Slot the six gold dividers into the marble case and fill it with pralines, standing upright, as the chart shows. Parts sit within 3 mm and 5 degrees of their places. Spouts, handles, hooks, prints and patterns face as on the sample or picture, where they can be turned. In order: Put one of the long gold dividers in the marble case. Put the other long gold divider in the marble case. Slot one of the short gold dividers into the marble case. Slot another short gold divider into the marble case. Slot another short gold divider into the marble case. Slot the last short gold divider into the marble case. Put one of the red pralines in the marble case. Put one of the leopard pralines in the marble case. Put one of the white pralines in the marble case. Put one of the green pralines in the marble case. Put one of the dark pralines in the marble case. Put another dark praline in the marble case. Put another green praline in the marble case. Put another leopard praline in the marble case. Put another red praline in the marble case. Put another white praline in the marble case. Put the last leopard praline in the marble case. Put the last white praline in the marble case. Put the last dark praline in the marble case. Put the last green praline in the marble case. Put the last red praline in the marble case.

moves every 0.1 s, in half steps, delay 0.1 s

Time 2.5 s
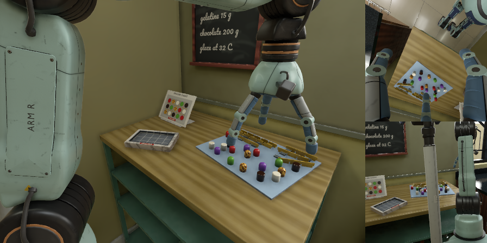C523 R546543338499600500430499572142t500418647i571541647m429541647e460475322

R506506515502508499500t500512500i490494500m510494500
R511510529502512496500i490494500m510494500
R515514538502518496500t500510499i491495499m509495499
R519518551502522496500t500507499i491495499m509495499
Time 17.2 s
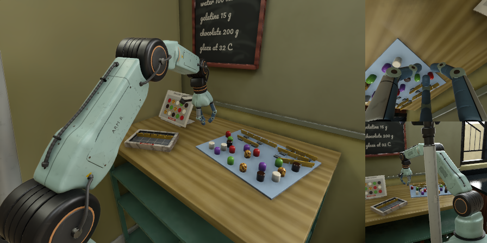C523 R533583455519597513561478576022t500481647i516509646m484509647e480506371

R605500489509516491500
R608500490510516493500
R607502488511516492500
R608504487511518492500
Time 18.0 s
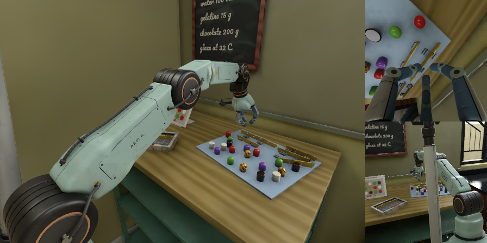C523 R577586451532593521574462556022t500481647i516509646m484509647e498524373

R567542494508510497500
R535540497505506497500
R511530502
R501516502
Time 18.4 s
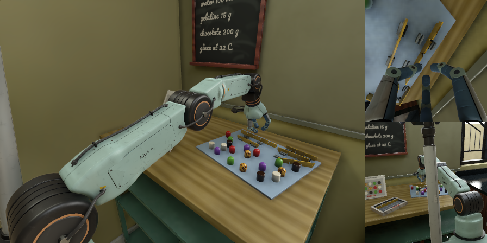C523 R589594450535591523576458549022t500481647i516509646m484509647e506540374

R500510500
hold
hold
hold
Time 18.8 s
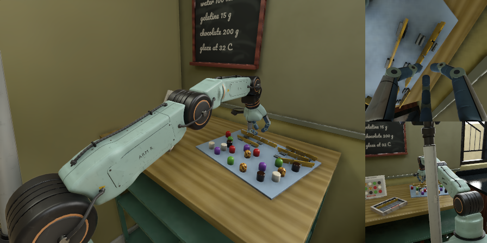C523 R589596450535591523576458549022t500481647i516509646m484509647e506539373

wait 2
R500508500
R500518500
R500524500
R500526500
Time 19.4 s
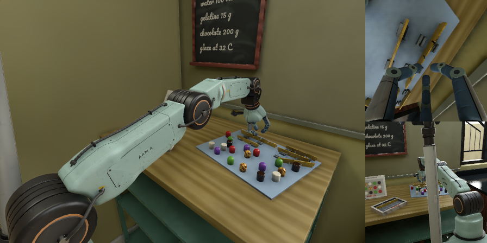C523 R589598450535591523576458549022t500481647i516509646m484509647e506539373

R500524500
R500520500
R500514500
R500508500
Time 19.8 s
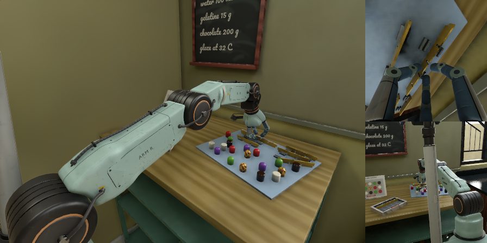C523 R589603450535591523576458549022t500481647i516509646m484509647e506540374

hold
hold
hold
Rt500505500i497498500m505497499
hold
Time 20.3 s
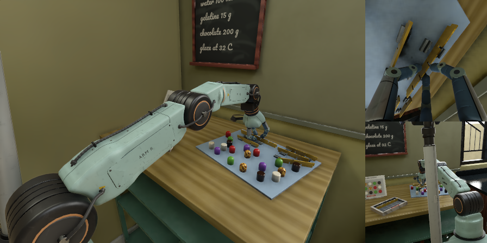C523 R589604450535591523576458549021t500481647i516509646m484509647e506540374

Rt500505500i496498501m505497500
Rt500505500i496498500m504498500
Rt500505500i496498500m504498500
Rt500505500i495498500m505497500
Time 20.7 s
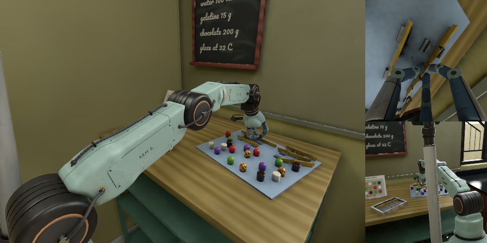C523 R589604450535591523576458549009t500488647i512507647m490506647e506540374

Rt500500499i496498500
Rt500499500i495497500m500500499
Ri495496499m499500499
Ri497497499m501499499
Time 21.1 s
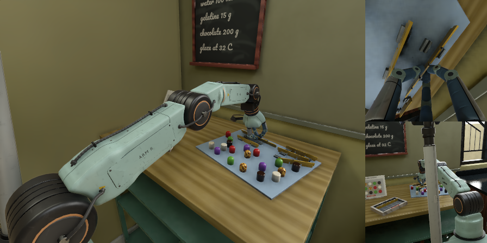C523 R589604450535591523576458549005t500488647i508505647m492505647e506540374

Rt500506497i495497496m507496497
Rt500510495i491495493m512493494
Rt500512493i488493491m515491491
hold
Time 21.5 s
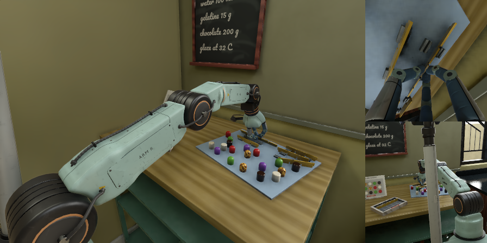C523 R589604450535591523576458549001t500489646i506504646m494504646e506540374

R500494500t500510495i488493492
R500482500
R500464500
R499446498
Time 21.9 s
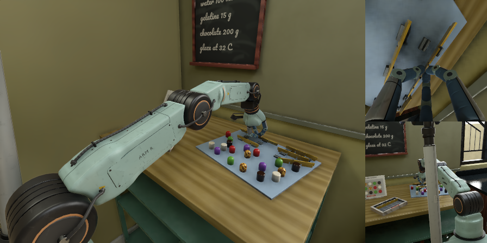C523 R589601450535591523576458549000t500489646i506503646m495504646e506539373

R480434499497498502500
R448432502492492503500
R419444503491488504500
R399460503491486504500
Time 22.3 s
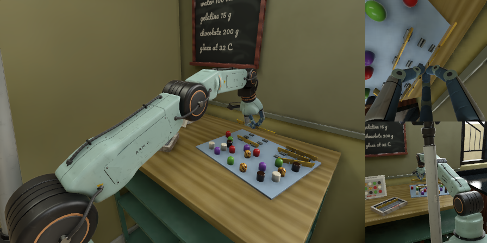C523 R579586450533592521574461555000t500489646i506503646m495504646e500526372

R392480503489484505500
R389490502487482506500
R392496503489482508500
R393498504489484508500
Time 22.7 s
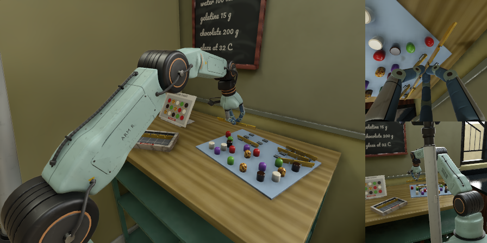C523 R558583450528594518568467565000t500489646i506503646m495504646e490512370

R390500504489484508500
R390500504489482508500
R387500503490482510500
R390500504490482510500
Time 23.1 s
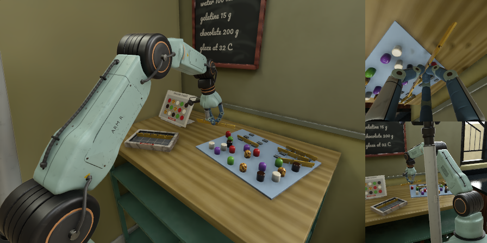C523 R534583451521597514560476576000t500489646i506503646m495504646e480503368

R390500504491482509500
R390500504491482509500
R390500504490484510500
R390500504490482510500
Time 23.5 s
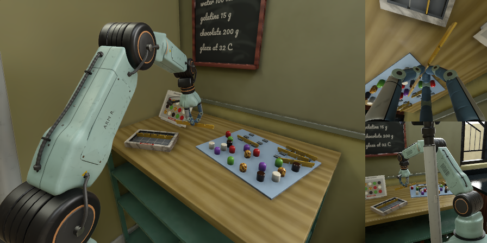C523 R510583451514599509551485585000t500489646i506503646m495504646e472497367

R390502504492482510500
R393502504492482510500
R390506504492482510500
R393512504494482509500
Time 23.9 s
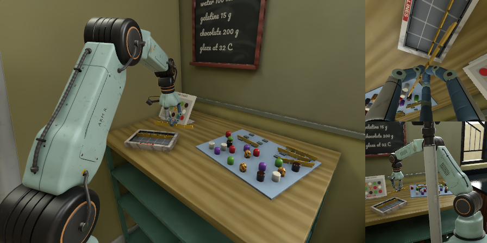C523 R485583451507600504539493592000t500489646i506503646m495504646e464495367

R397520504494484509500
R406534502494484509500
R431542502496488508500
R462542502
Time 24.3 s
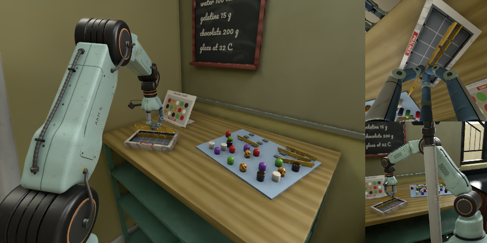C523 R463590452500600500527500596000t500489646i506503646m495504646e457495370

R487532502500498503500
R498518501
R502508499
hold
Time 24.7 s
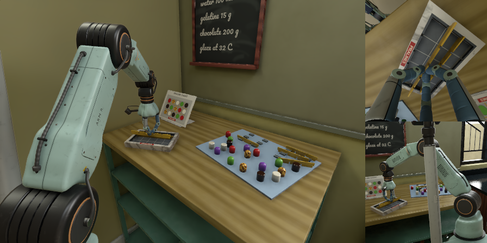C523 R461595452499600500526500596000t500489646i506503646m495504646e457497372

R500500500
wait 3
R500502500497502500500
R501506502495504496500
R501514502494504495500
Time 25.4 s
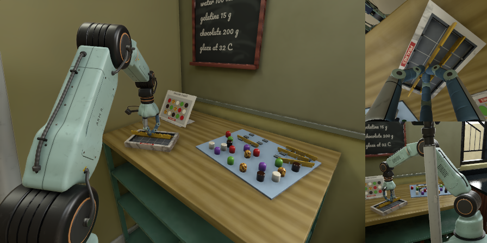C523 R461595452499600499528501596000t500489646i506503646m495504646e456498373

R501518502494504495500
R501518502497502495500
R500516500
R500514500499500498500
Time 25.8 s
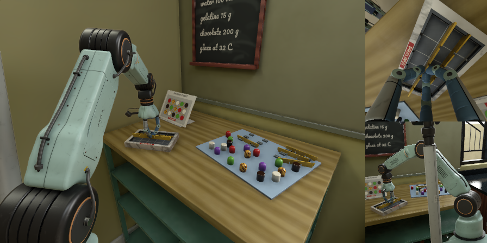C523 R461598452503600495530504595000t500489646i506503646m495504646e456500375

R500510500
R496506501
R496502501
R498502501501500502500
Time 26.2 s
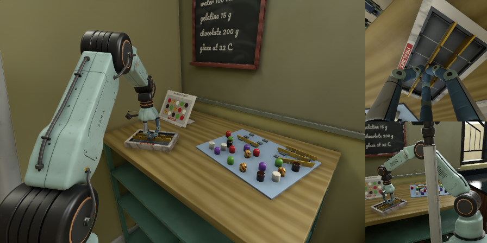C523 R461601452504600495530504595000t500489646i506503646m495504646e456501376

R500504500502500503500
R500506500501500504500
R502506499501500504500
hold
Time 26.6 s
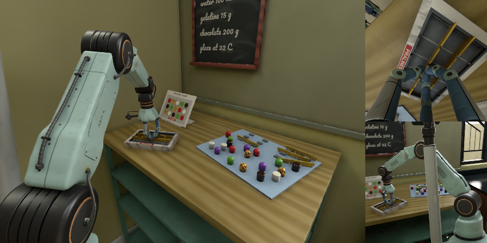C523 R461601452502600496530504595000t500489646i506503646m495503646e456501376

R500502500
hold
hold
hold
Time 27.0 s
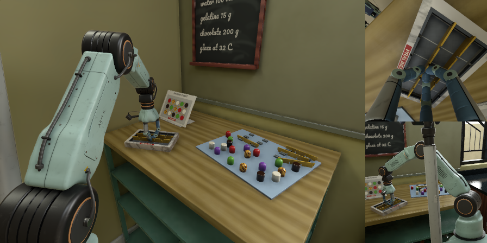C523 R461602452501600496530504595000t500489646i506503646m495503646e456501376

Rt500505497i494497496m506496496
Rt500501500i499500500m501500500
Rt500498500i502501500m498501500
Rt500496500i504502500m497502500
Rt500494500i506503500m493503500
Rt500494500i506503501m493504501
